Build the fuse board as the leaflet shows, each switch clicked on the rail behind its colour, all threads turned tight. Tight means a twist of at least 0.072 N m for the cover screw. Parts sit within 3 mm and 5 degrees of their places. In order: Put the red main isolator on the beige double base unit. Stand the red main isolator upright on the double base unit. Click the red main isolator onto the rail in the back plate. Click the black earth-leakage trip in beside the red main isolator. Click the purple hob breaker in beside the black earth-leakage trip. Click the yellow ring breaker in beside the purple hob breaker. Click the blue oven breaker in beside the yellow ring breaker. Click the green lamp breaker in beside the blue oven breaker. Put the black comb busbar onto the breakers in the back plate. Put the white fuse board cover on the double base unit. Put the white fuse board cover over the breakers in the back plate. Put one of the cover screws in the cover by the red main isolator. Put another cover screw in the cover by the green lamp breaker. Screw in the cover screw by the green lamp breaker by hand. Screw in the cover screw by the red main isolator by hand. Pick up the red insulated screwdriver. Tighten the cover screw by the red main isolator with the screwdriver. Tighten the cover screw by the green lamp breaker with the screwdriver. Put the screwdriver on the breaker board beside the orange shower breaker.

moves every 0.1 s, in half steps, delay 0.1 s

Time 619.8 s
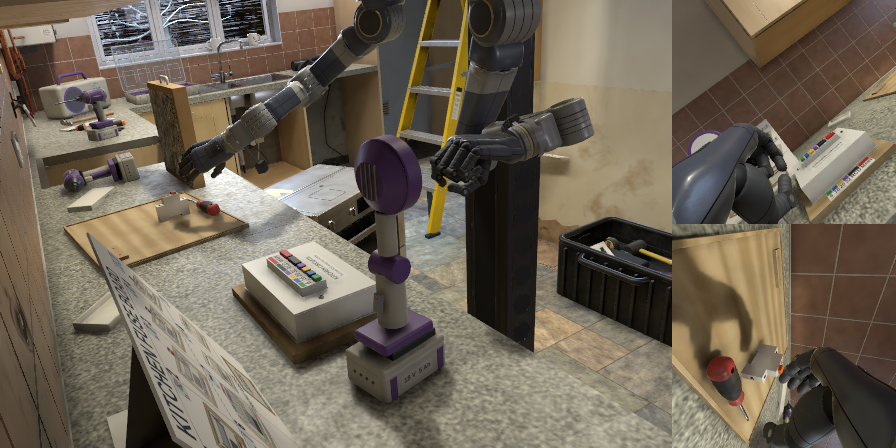C522 R402599596455563564418500442050t515514625i521579625m504579625r488580622l473581609e474555651 L536579472438577485575564517000t518463606i519443608m506457574r490460566l479461559e565585545

R503552498
R503546501i500501500
R503540501
R503532501
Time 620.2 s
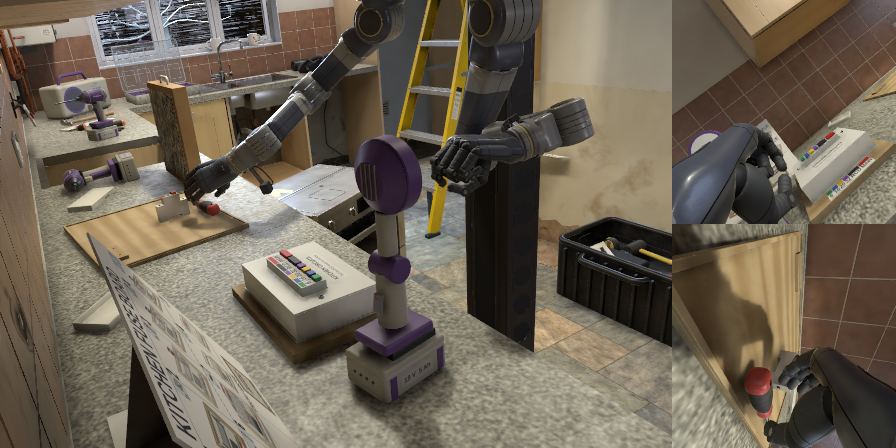C522 R402610595455563563419500442048t515515625i521578625m504579625r488580622l473581609e476559649 L536579472438577485575564517000t518463606i519443608m506457574r490460566l479461559e565585545

R502522499
R502510499
hold
hold
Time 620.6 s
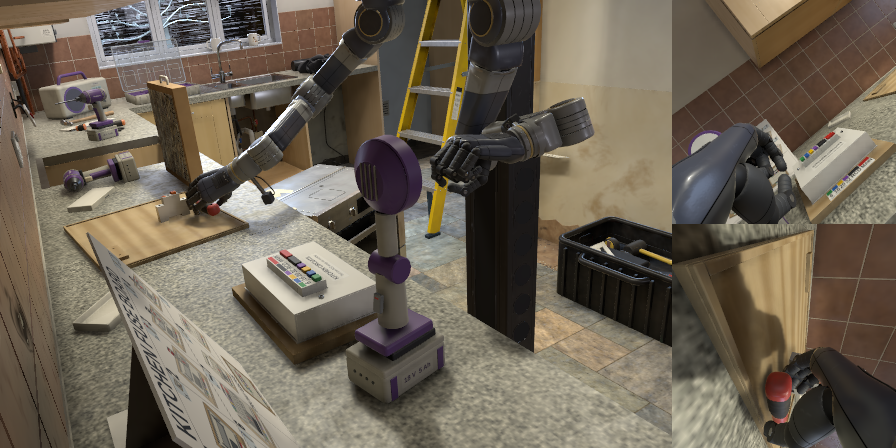C522 R402617595455563563419500442049t515515625i521578625m504579625r488580622l473581609e477561647 L536579472438577485575564517000t518463606i519443608m506457574r490460566l479461559e565585545

R503498501t500505500i500496500m500496500r500496500l500495500
Rt500506500i500495500m500495500r500495500l500494500
Rm500495500r500495500l500494500
Rt500505500i500495500m500495500r500495500l500495500
Rt500505500i500495500m500495500r499495500l500495500
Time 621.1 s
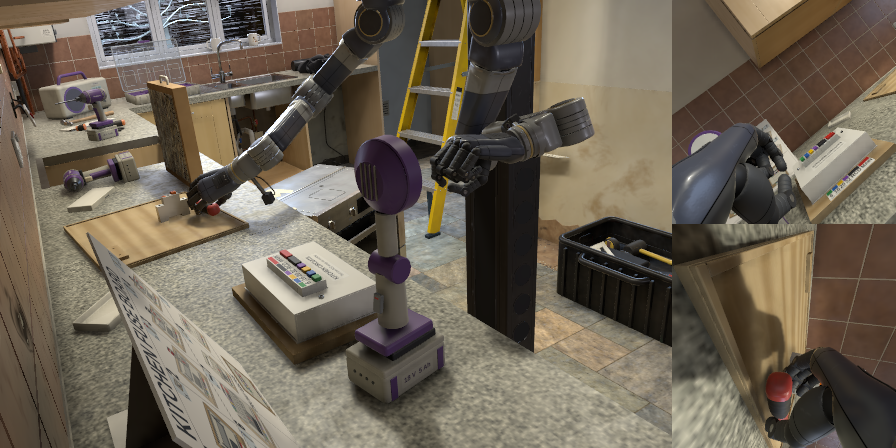C522 R402617595454563563419500442039t515520625i521574625m504574625r488575622l472575609e477561647 L536579472438577485575564517000t518463606i519443608m506457574r490460566l479461559e565585545

Rt500505500m500495500r499495500l500495500
Rt500505500i500496500m500495500r500495500l500495500
Rt500503500i500495500m500495500r500494500l500495500
Rt500506498i500498499m500499499r500495500
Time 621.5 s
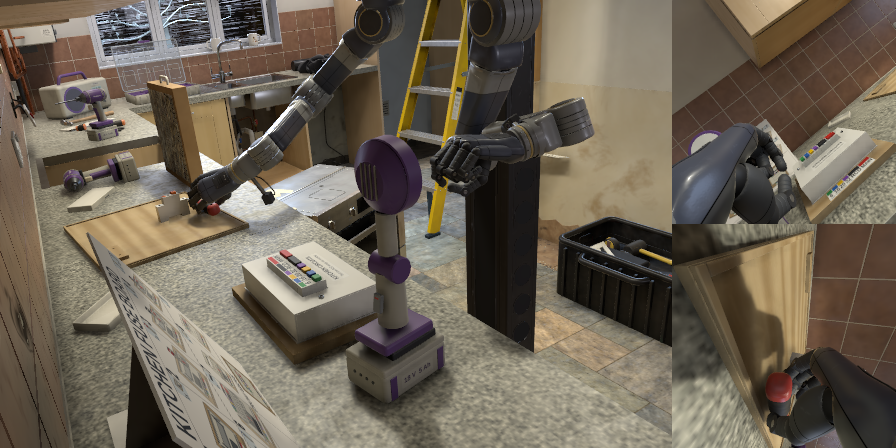C522 R402617595454563563419500441029t515525625i521569625m504569626r487569622l472569609e477561647 L536579472438577485575564517000t518463606i519443608m506457574r490460566l479461559e565585545

Rt501519495i500493498m500496498
Rt503530489i499488496m500494497
Rt503531489i499484496m500491497
Ri499482495m500490497r500499500
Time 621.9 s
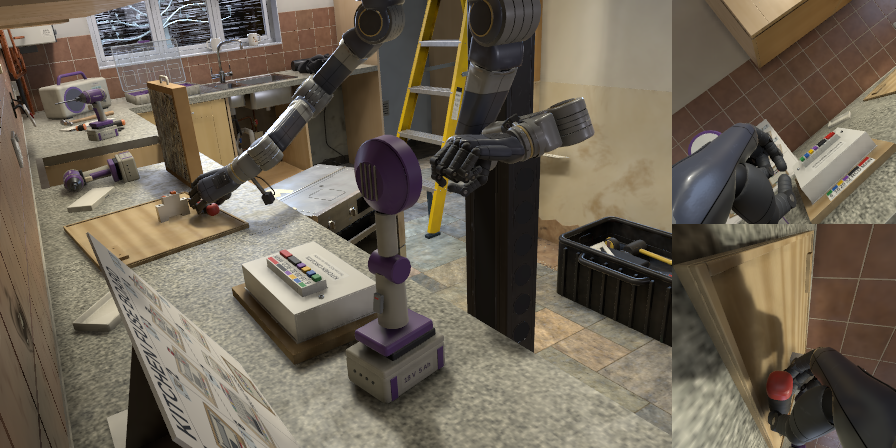C522 R402617595454563563419500442026t515528624i521569625m504569625r487564622l472565609e477561647 L536579472438577485575564517000t518463606i519443608m506457574r490460566l479461559e565585545

Rt503528490
Rm501489496
Rt502527489
hold
hold
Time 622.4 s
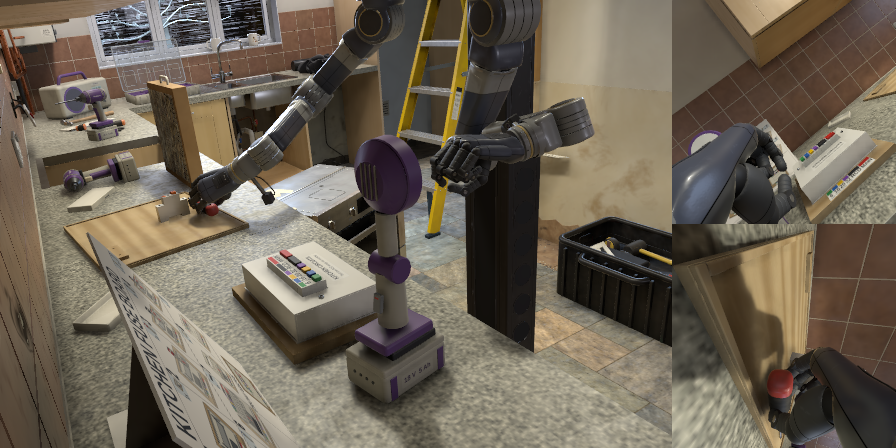C522 R402617595454563563419500442025t516529624i521570625m503569625r487563622l472565609e477561647 L536579472438577485575564517000t518463606i519443608m506457574r490460566l479461559e565585545

R503488501 L543474496e519514466
R503472501 L570452491501502494500
R504448500e489480512 L522462486504510483500
R502430499e485472514 L455486482506518472500
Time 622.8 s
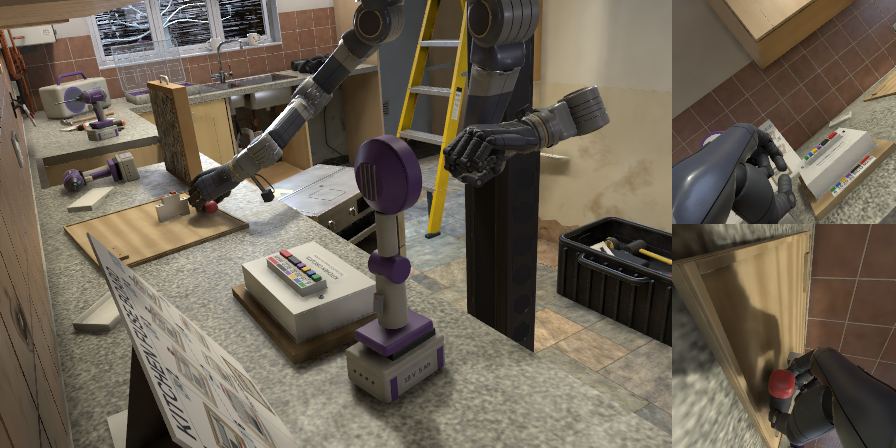C522 R402615595454563563419500441025t515529624i521570625m504569625r487563622l472565609e476560648 L544574471439578486576562517000t518463606i519443608m506457574r490460566l479461559e568588538

R500424500e487472513 L413504483505520471500
R500426500e486474511 L394514487503520472500
R501426502e485472510 L391518489502518473500
R503424501 L392520491500518471500
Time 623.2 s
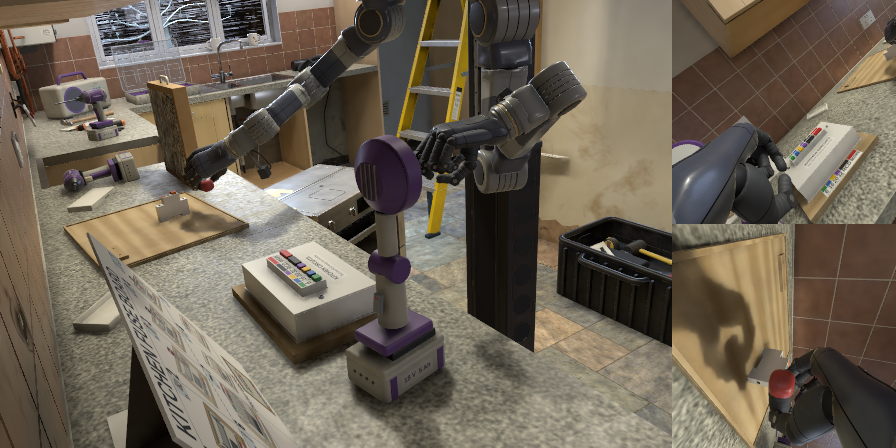C522 R402599595454563563419500441025t515529624i521570625m504569625r487563622l472565609e474554651 L528574467456590497590544507000t518463606i519443608m506457574r490460566l479461559e576590524

R503422501 L392520491499518472500
R504424500 L391520489497518473500
R502424499e482468502 L391520489497518473500e474472390
R502422499e479462501 L392522491497518473500
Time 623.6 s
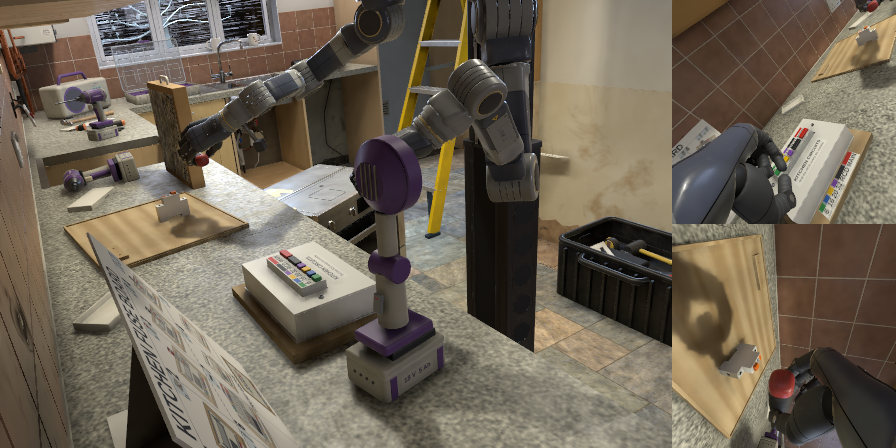C522 R402584595454563563419500441025t516529624i521570625m504569625r487563622l472565609e471549653 L507579466475597502597525495000t518463606i519443608m506457574r490460566l479461559e575587504

R503416501e480462499 L392522491494518473500
R506410501e480462499 L397520492494516475500
R522406500e479458497 L438510497496510486500
R541408497500500500500t501526490i500481494e481460496 L481502500
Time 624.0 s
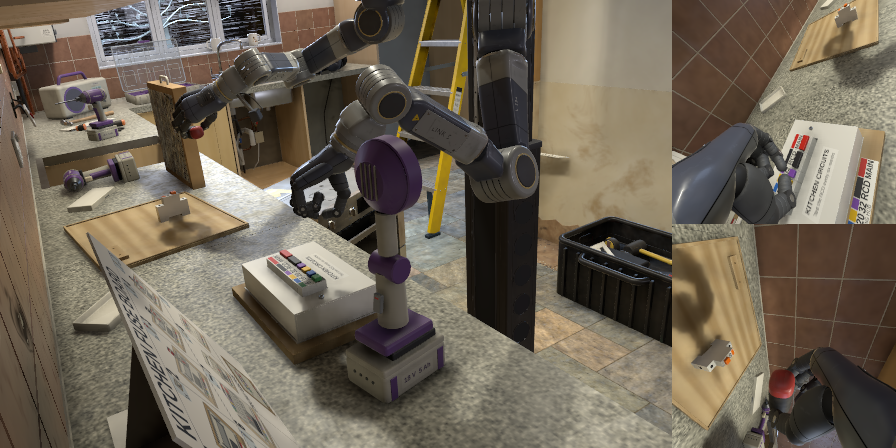C522 R402564595454563563419500441025t516529624i521570625m504569625r487563622l472565609e467540653 L481585463499600501598501480000t518463606i519443608m506457574r490460566l479461559e563577482

R568424487497498499500e482470488
R584442475495496496500
R577464450488492489500
R561482425478488481500
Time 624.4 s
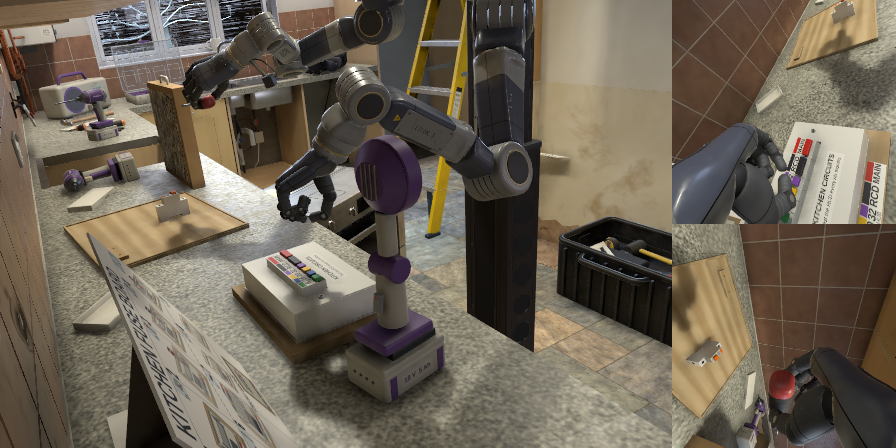C522 R415547592454565560420500440025t515529624i522569625m504569625r487563622l472565609e463534651 L479585463501600500598499478000t518463606i519443608m506457574r490460566l479461559e562576481

R546496409473484477500e475510440
R538502404472482475500e480514444
R536504405473480472500e485518443
R537504407474480471500e488520441
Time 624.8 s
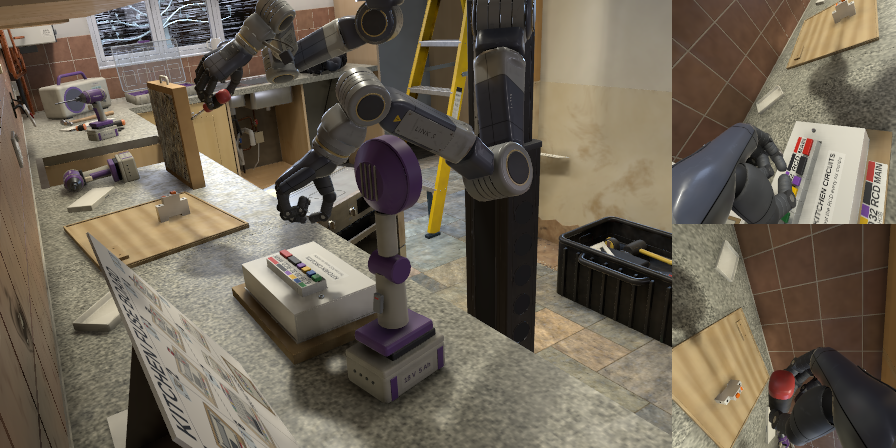C522 R426546572460582542428500431025t515529624i522569625m504569625r487563622l472565609e458536639 L478585463500600500598499478000t518463606i519443608m506457574r490460566l479461559e562576481

R536502408474482471500e491518442
R534504405474482471500e495518444
R534504405476480470500e498518444
R532504406478480469500e499516443
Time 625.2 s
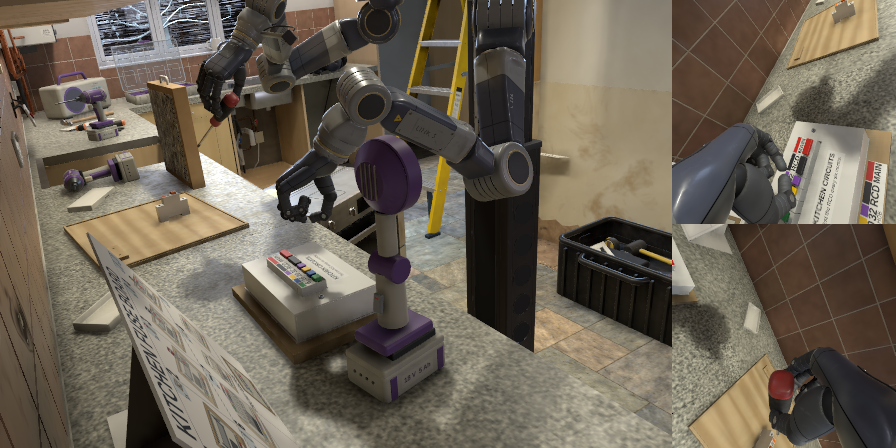C522 R435548550476595519439500421025t515529624i522569625m504569625r487563622l472565609e456540626 L479585463500600500598500478000t518463606i519443608m506457574r490460566l479461559e562576481

R532506406479480468500e501516442
R534506405479480468500e504514443
R532506406481482467500t503527490
R532506406483482466500
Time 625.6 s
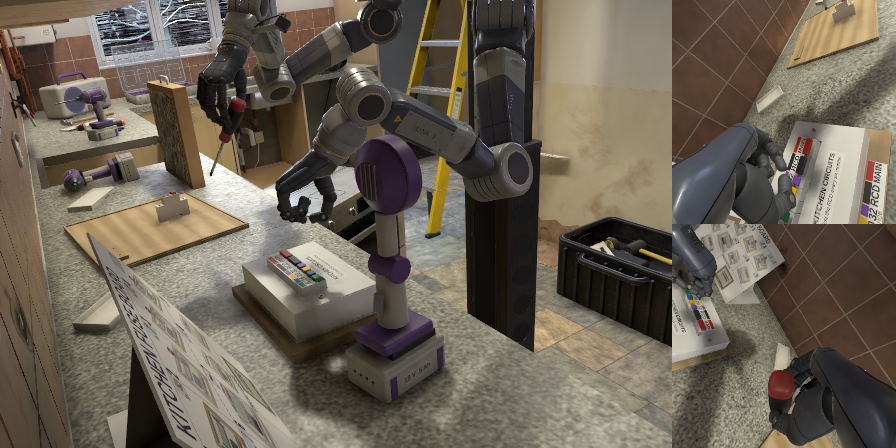C522 R442549527499600502453501412025t514529624i522569625m504569625r487563622l472565609e456543613 L479585463500600500598500478000t518463606i519443608m506457574r490460566l479461559e562576481

R533508403483480466500
R531508404484480465500 L501498502
R531508404486482464500
R531508404487482465500e518486424
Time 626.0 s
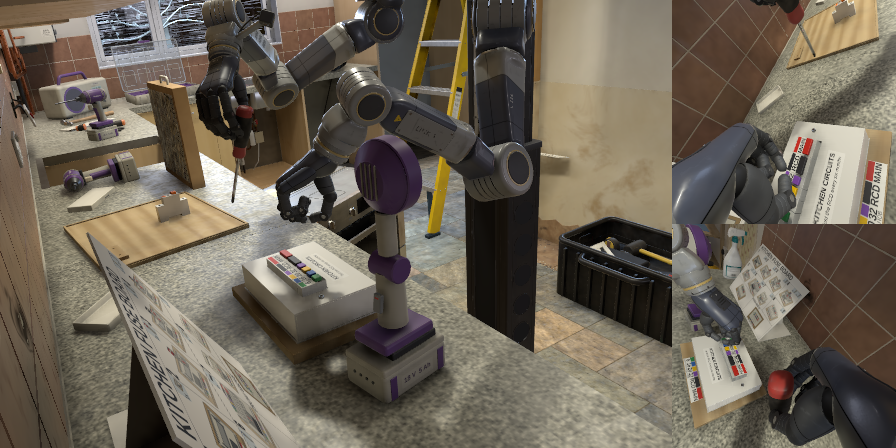C522 R449551508523597493465501406025t515529624i522569625m504569625r487563622l472565609e458544598 L479585463500600500598500478000t518463606i519443608m506457574r490460566l479461559e562576481

R531508404487482465500e520476420
R528508411490484466500
R519504445494490480500
R508500483
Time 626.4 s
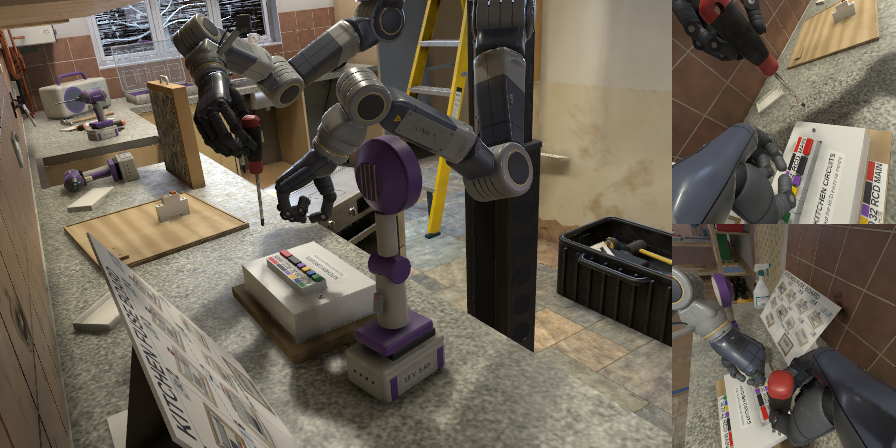C522 R458553483553584490480501402025t515529624i522569625m504569625r487563622l472565609e463539580 L479585463500600500598500478000t518463606i519443608m506457574r490460566l479461559e562576481

Rt504527490i498481494m501488495
hold
hold
hold
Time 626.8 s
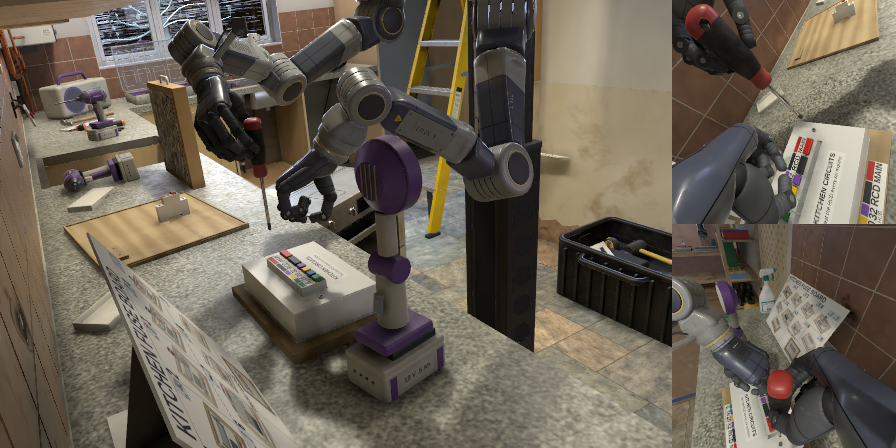C522 R459553481555583490482500402025t516529624i521569625m504568625r487563622l472565609e464539578 L479585463500600500598500478000t518463606i519443608m506457574r490460566l479461559e562576481

R499500503
hold
R500498507
hold
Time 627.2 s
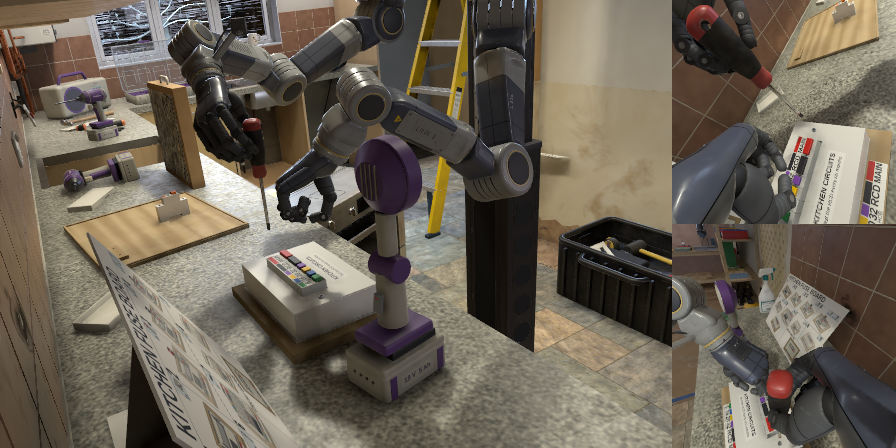C522 R458553481555583490482500402025t516529624i520569625m504568625r487563622l472565609e464539578 L479585463500600500598500478000t518463606i519443608m506457574r490460566l479461559e562576481

hold
R502498503
R504508502t501527490m500489496
R504526502499500498500
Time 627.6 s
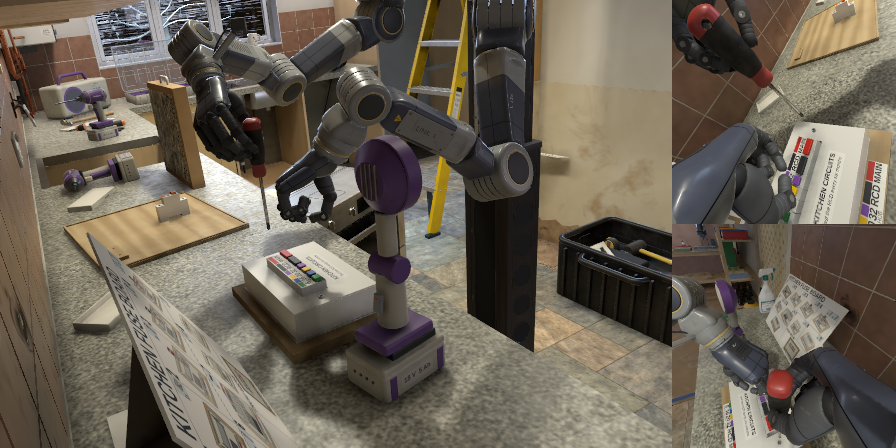C522 R458553481555583490482500402025t516529624i520569625m504568625r487563622l472565609e464539578 L479585463500600500598500478000t518463606i519443608m506457574r490460566l479461559e562576481

R504540502
R502540503
R500532504
R500514504
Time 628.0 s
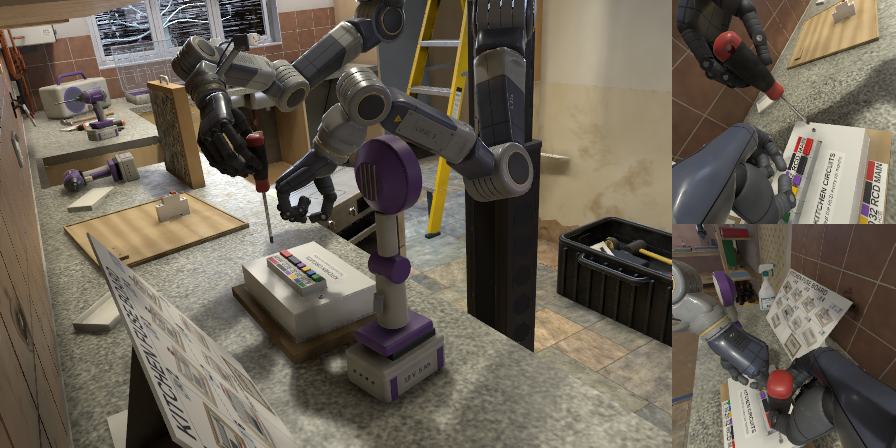C522 R459560481556582490482500402025t515529624i520569625m504568625r487563622l472565609e465543579 L479585463500600500598500478000t518463606i519443608m506457574r490460566l479461559e562576481

hold
hold
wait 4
R502496503
hold
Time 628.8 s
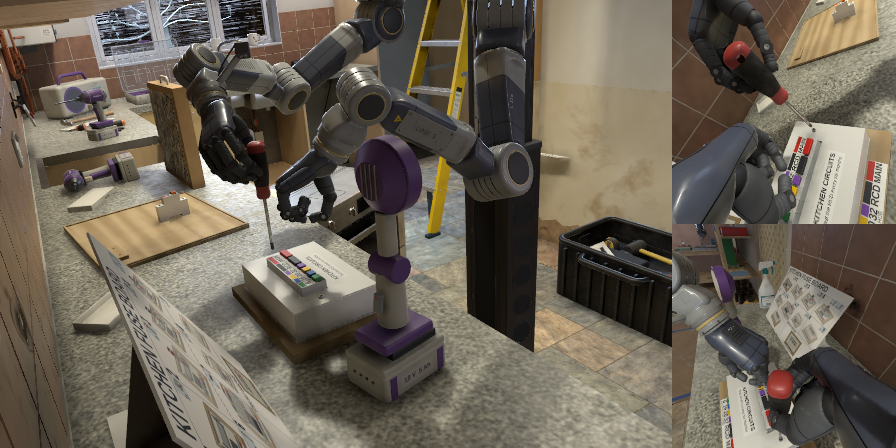C522 R459563481556582490482500402025t515529624i520569625m504568625r487563622l472565609e466544579 L479585463500600500598500478000t518463606i519443608m506457574r490460566l479461559e562576481

hold
hold
R500506504
R499514503
Rt501526491
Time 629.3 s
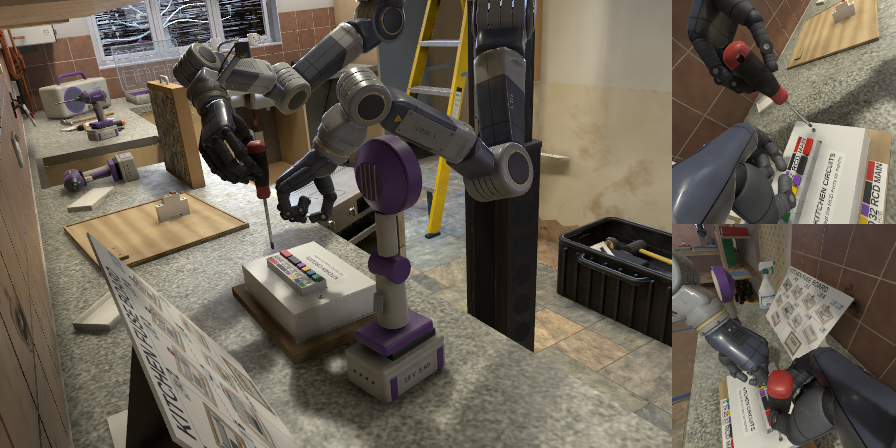C522 R459563481556582490482500402025t515529624i520569625m504568625r487563622l472565609e466544579 L479585463500600500598500478000t518463606i519443608m506457574r490460566l479461559e562576481

hold
R502498503
hold
hold
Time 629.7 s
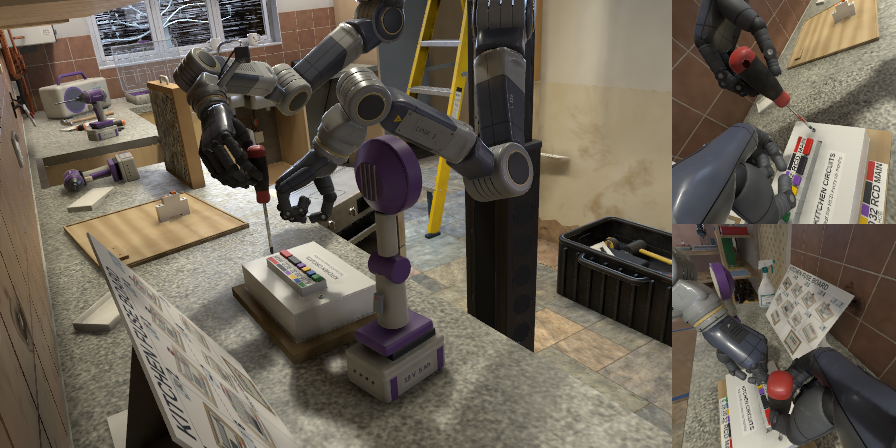C522 R458565481556582490481500402025t515528624i520569625m504568625r487563622l472565609e466545579 L479585463500600500598500478000t518463606i519443608m506457574r490460566l479461559e562576481

R503502505
R502506506
R502506506
hold
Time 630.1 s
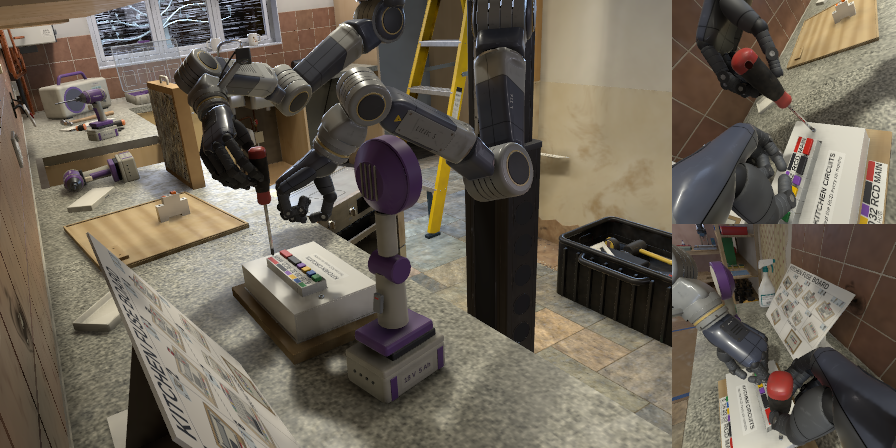C522 R459565481556582490482500402025t514528624i520569625m504568625r487563622l472565609e466545580 L479585463500600500598500478000t518463606i519443608m506457574r490460566l479461559e562576481

R502502503
R502502503
R502504503
R502504503
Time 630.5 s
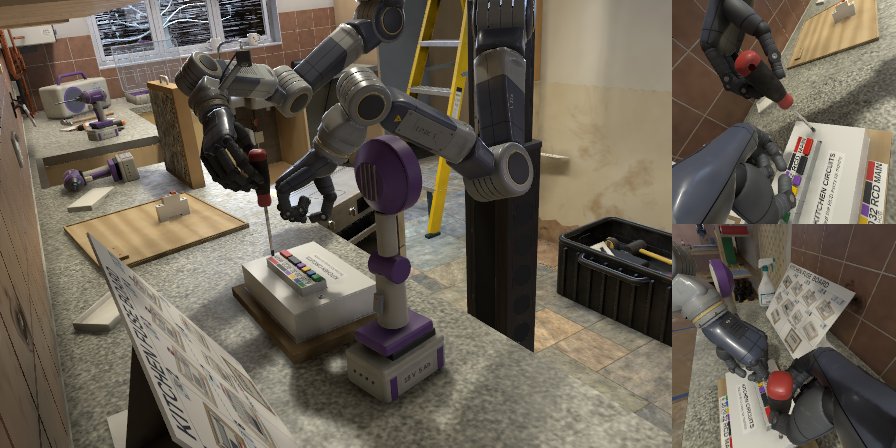C522 R459566481556582490481500402025t514528624i520569625m504568625r487563622l472565609e466546580 L479585463500600500598500478000t518463606i519443608m506457574r490460566l479461559e562576481

R500508504
R500510504
R500512504
hold
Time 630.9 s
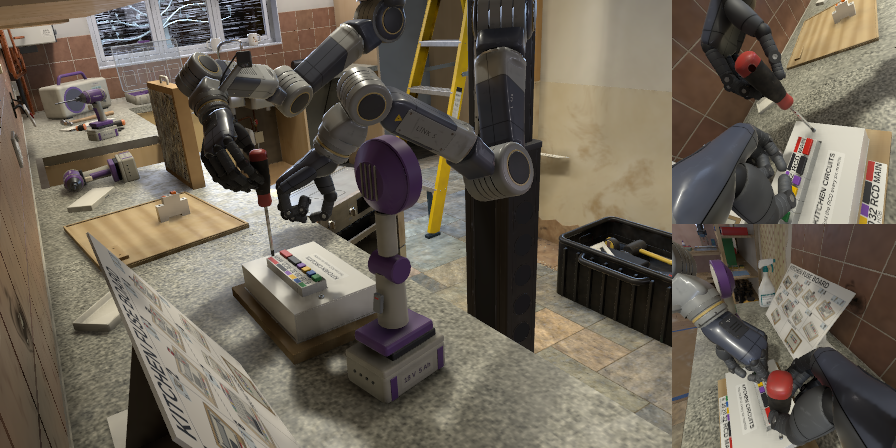C522 R459567481556582489482500402025t515528624i520568625m504568625r487563622l472565609e466546580 L479585463500600500598500478000t518463606i519443608m506457574r490460566l479461559e562576481

R502512503
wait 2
R500512504
hold
R500510504
hold
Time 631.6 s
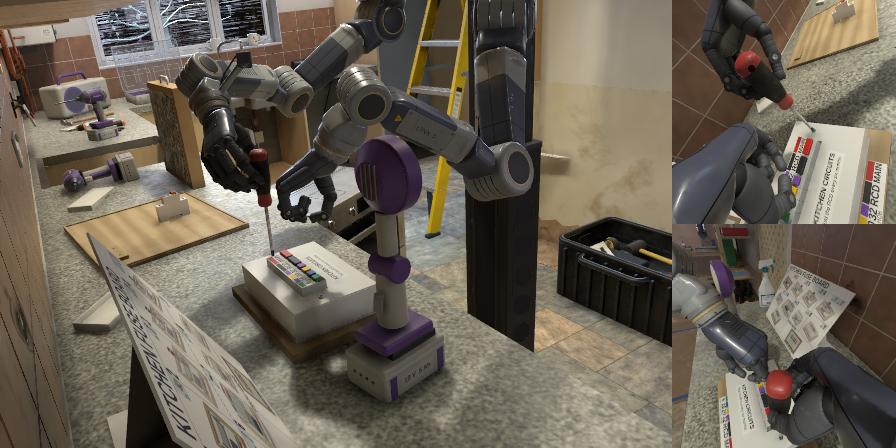C522 R459567481556582489482499402025t516528624i520568625m504567624r487563622l472565609e467546580 L479585463500600500598500478000t518463606i519443608m506457574r490460566l479461559e562576481

R502508503
hold
Rt499527490m501491497
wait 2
R500508504501508502500
R502506506501522502500
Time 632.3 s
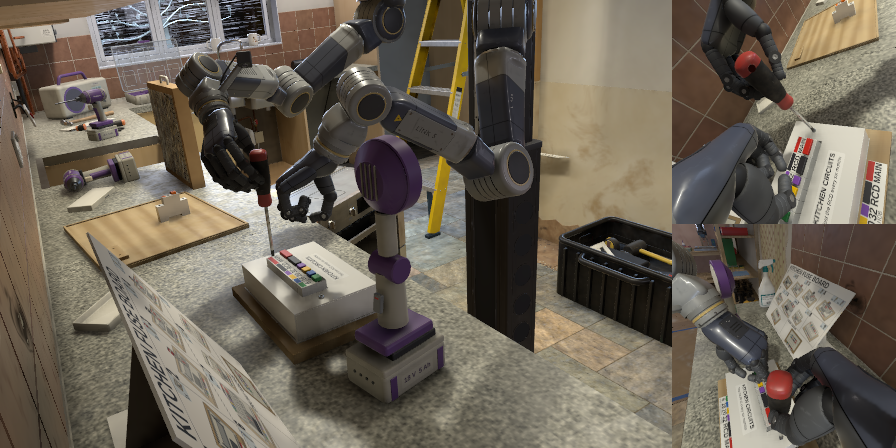C522 R459567481556582489482500402025t515528624i520568625m504568625r487563622l472565609e467546580 L479585463500600500598500478000t518463606i519443608m506457574r490460566l479461559e562576481

R503506508502534499500
R503508508502536499500
R502508506500528500500
R503506505500514500500
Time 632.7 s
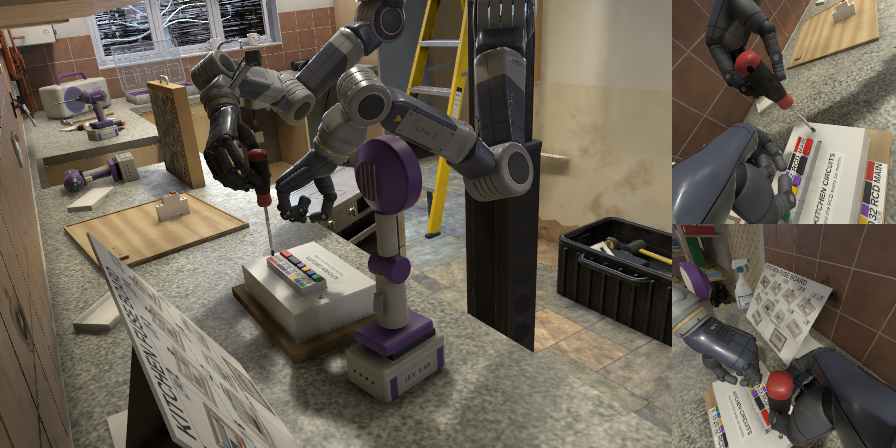C522 R459567481553582479464500407025t515528624i520568625m504568625r487563622l472565609e467552586 L479585463500600500598500478000t518463606i519443608m506457574r490460566l479461559e562576481

hold
hold
hold
R502508503500508500500
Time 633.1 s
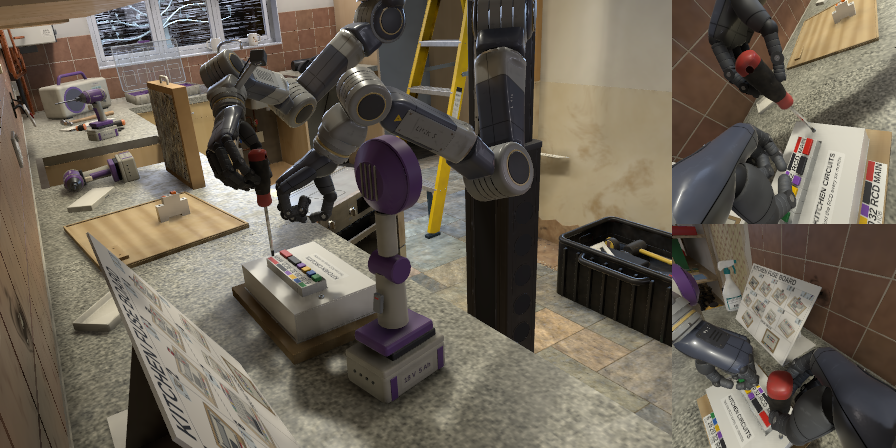C522 R459567482551582474455500411025t515528624i520568625m504568625r487563622l472565609e467554587 L479585463500600500598500478000t518463606i519443608m506457574r490460566l479461559e562576481

R503508505501524502500
R504508507503534501500
R504508507502536499500
R503508505500528500500
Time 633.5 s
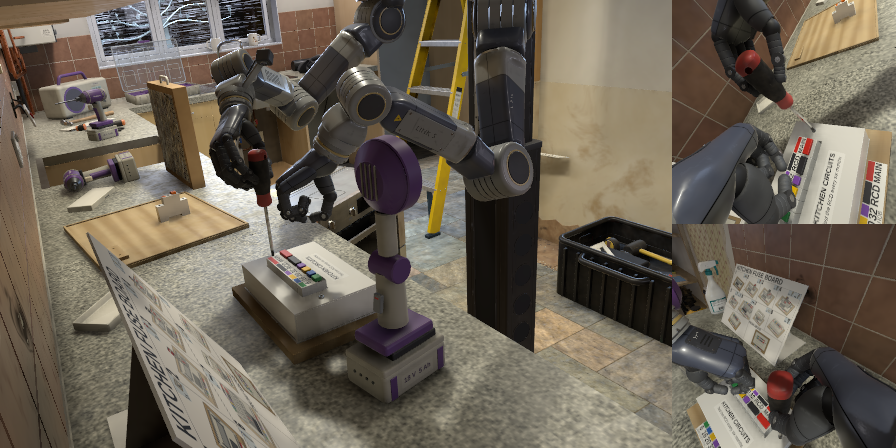C522 R459567482546583467442500418025t515528624i520568625m504568625r487563622l472565609e468557590 L479585463500600500598500478000t518463606i519443608m506457574r490460566l479461559e562576481

hold
hold
R501508502
hold
R502508503502510499500
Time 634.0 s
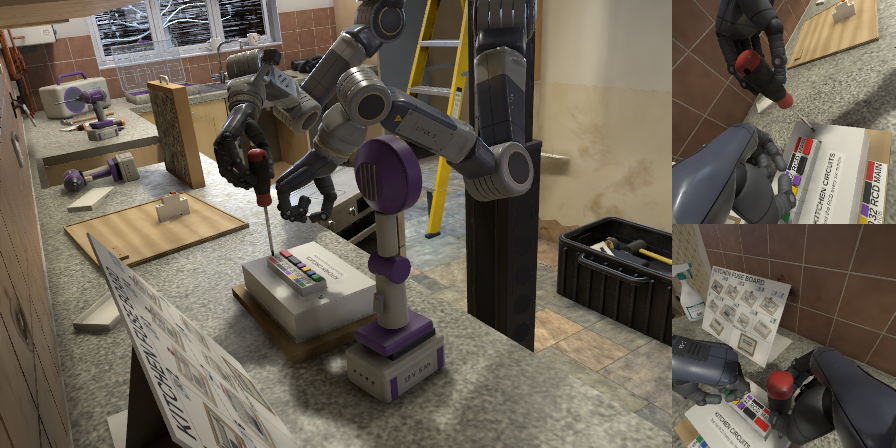C522 R459567482541582461433499426025t515528624i520568625m504568625r487563622l472565609e470559591 L479585463500600500598500478000t518463606i519443608m506457574r490460566l479461559e562576481

R505508504502524499500
R506508506503532501500
R506508506503536501500
R507508503500528500500
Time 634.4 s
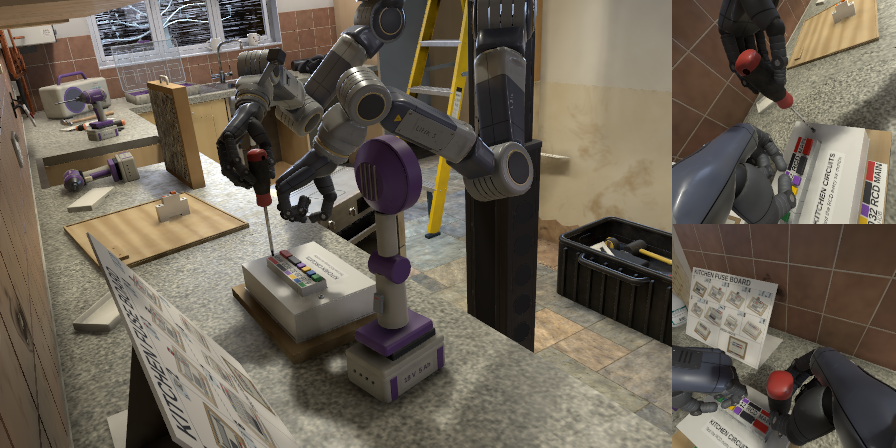C522 R459567482535582456422499437025t515528624i520568625m504568625r487563622l472565609e471561591 L479585463500600500598500478000t518463606i519443608m506457574r490460566l479461559e562576481

R504508502500514500500
R501508502t501527491
hold
hold
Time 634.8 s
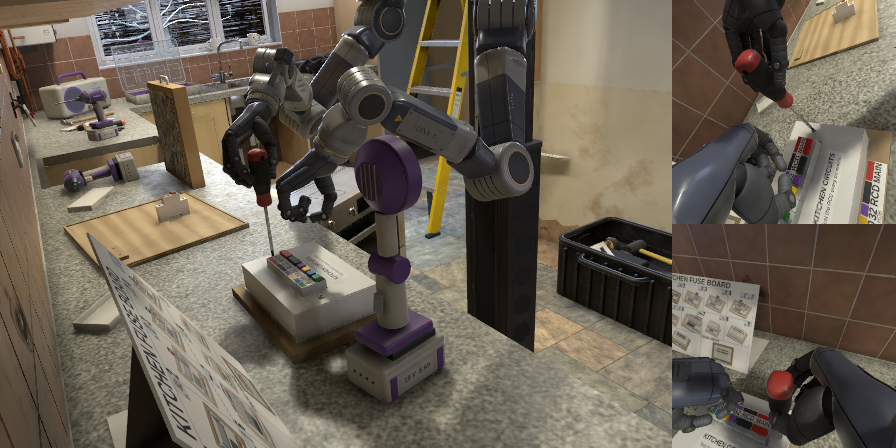C522 R459567482529582451415499448025t515528624i520568625m504568625r487563622l472565609e473563591 L479585463500600500598500478000t518463606i519443608m506457574r490460566l479461559e562576481

R502508503502508499500
R505510504503524501500
R507510503503534501500
R507508503502536499500
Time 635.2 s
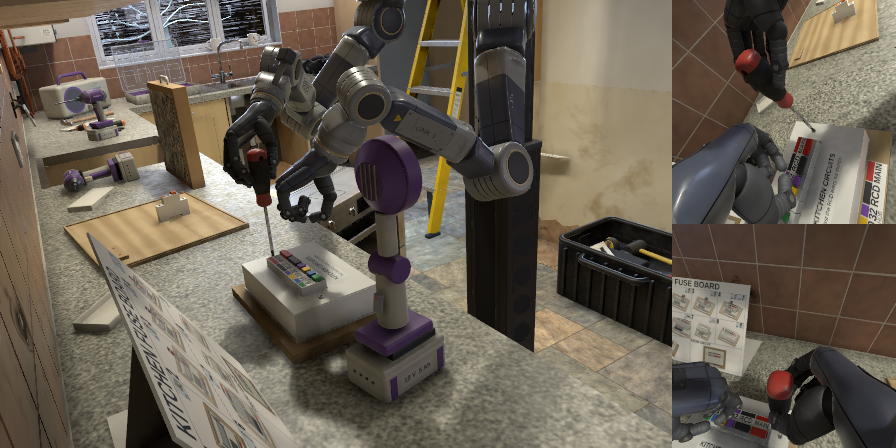C522 R459567482525582449411499455025t515528624i520568625m504568625r487563622l472565609e474563590 L479585463500600500598500478000t518463606i519443608m506457574r490460566l479461559e562576481

R504508502502528499500
hold
hold
R502508503500502500500
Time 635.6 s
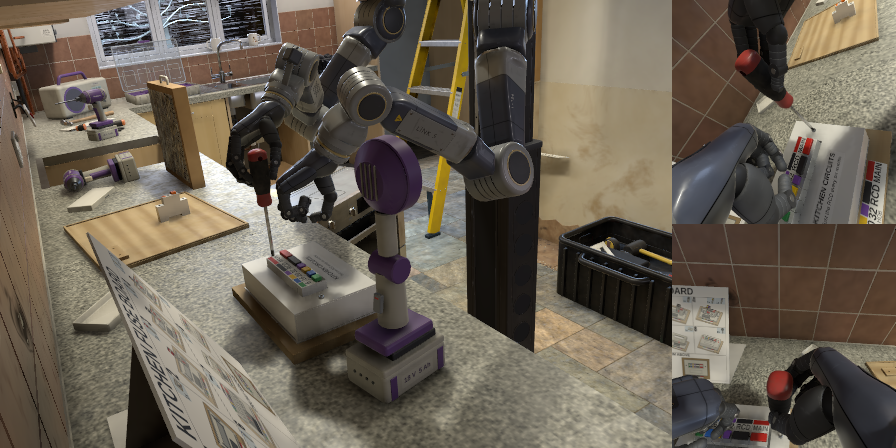C522 R459567482515582445404499473025t515528624i520568625m504568625r487563622l472565609e476564586 L479585463500600500598500478000t518463606i519443608m506457574r490460566l479461559e562576481

hold
hold
R502508503502508499500
R504510502502524499500
